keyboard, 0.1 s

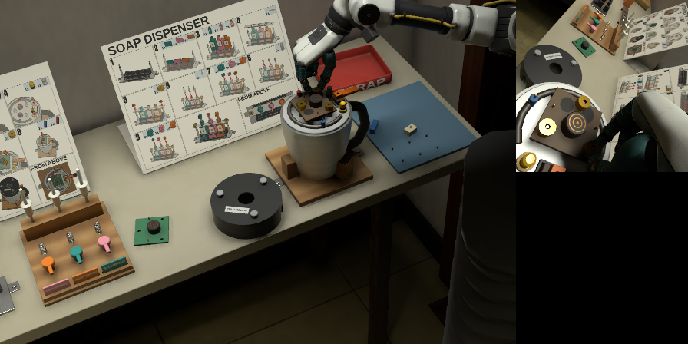R 35 1148 1423, 0 100 2, -96 1 -29, 1, tips 15 36 123, 15 60 126, 6 44 69, -10 40 61, -20 39 55. Base. Camera 2150, -5 70 71, 100 7 0

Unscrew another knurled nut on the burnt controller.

> a1 q9 x1 thumb 0 -1 1
